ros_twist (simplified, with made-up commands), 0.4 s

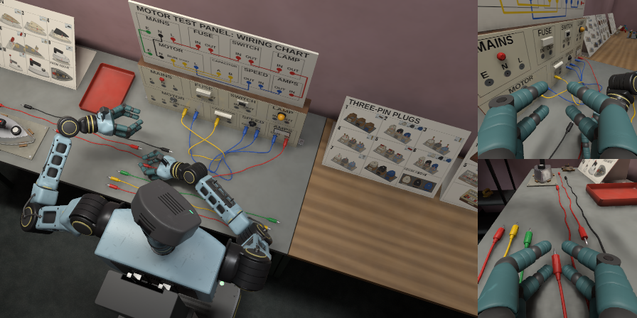R 371 249 29, 5 90 -42, 100 -5 0, 12, tips 18 -15 131, 19 13 130, -19 14 130, -19 -14 130. L 448 287 211, 55 -78 -29, -82 -58 -1, 23, tips 19 20 131, 19 -20 131, -19 -19 131, -19 19 131. Base. Camera -173 -251 1682, 37 10 -92, 32 -95 2

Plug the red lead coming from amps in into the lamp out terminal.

right_twist: {linear: {x: 0.000, y: 0.000, z: 0.000}, angular: {x: 0.00, y: 0.00, z: 0.00}}
right_gripper: {position: 0.006}
right_thumb: {thumb_x: 0.000, thumb_y: 0.017, thumb_z: -0.001}
right_index: {index_x: 0.000, index_y: -0.015, index_z: -0.001}
right_middle: {middle_x: 0.000, middle_y: -0.010, middle_z: 0.001}
right_ring: {ring_x: 0.000, ring_y: 0.013, ring_z: 0.000}
left_twist: {linear: {x: 0.000, y: 0.000, z: 0.000}, angular: {x: 0.00, y: 0.00, z: 0.00}}
left_gripper: {position: 0.023}
left_thumb: {thumb_x: 0.000, thumb_y: 0.000, thumb_z: 0.000}
left_index: {index_x: 0.000, index_y: 0.000, index_z: 0.000}
left_middle: {middle_x: 0.000, middle_y: 0.000, middle_z: 0.000}
left_ring: {ring_x: 0.000, ring_y: 0.000, ring_z: 0.000}
cmd_vel: {linear: {x: 0.000, y: 0.000}, angular: {z: 0.000}}
